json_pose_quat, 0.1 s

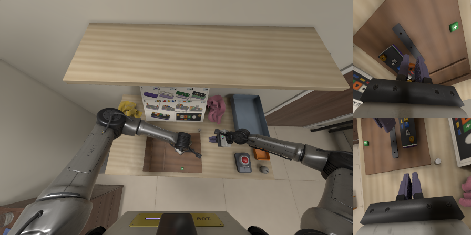R 350 -220 98, 2 67 -74, 100 -3 0, 6. L 304 -43 76, -8 -7 -99, -69 73 0, 17. Base. Head 0 69. Camera 216 0 832, 36 0 -93, 0 -100 0
{"right": {"position": [0.350, -0.220, 0.098], "rotation": [0.248, -0.669, -0.651, -0.259], "gripper": 0.006}, "left": {"position": [0.304, -0.043, 0.076], "rotation": [0.050, 0.369, -0.928, 0.019], "gripper": 0.017}, "base": [0.000, 0.000, 0.000], "head": [-0.001, 1.200]}

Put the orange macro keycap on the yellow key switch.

{"right": {"gripper": 0.008}, "left": {"position": [0.323, -0.036, 0.073], "rotation": [0.047, 0.495, -0.867, 0.026], "gripper": 0.010}, "head": [-0.003, 1.200]}
